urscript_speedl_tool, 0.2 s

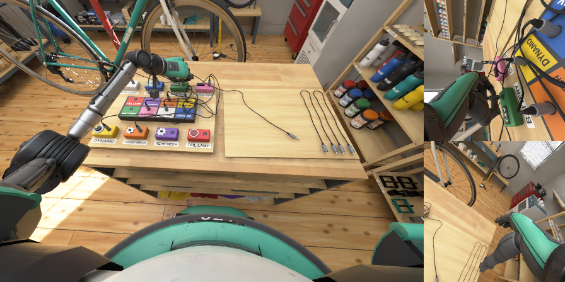R 327 41 434, 0 100 0, 5 0 100, 96, tips 15 -12 123, 21 106 124, 4 106 125, -13 107 122, -28 104 102. L -129 404 552, -4 81 58, -98 7 -17, 1, tips 16 -35 106, 19 -56 109, 7 -45 63, -11 -43 55, -22 -42 51. Base. Head 3 53. Camera 467, -1 86 51, 100 1 0

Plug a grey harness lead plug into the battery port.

speedl(in_tool([0.000, 0.000, 0.000, 0.00, 0.00, 0.00]), a=5) # right
rq_move(0) # right
set_thumb([0.000, 0.000, 0.000]) # right
set_index([0.000, 0.000, 0.000]) # right
set_middle([0.000, 0.000, 0.000]) # right
set_ring([0.000, 0.000, 0.000]) # right
set_little([0.000, 0.000, 0.000]) # right
speedl(in_tool([0.000, -0.004, 0.000, 0.23, 0.06, 0.33]), a=5) # left
rq_move(254) # left
set_thumb([0.002, 0.010, 0.004]) # left
set_index([-0.003, -0.010, 0.005]) # left
set_middle([0.000, 0.000, 0.000]) # left
set_ring([0.000, 0.000, 0.000]) # left
set_little([0.000, 0.000, 0.000]) # left
set_base([0.000, 0.000, 0.00])
set_head([0.00, 0.00])
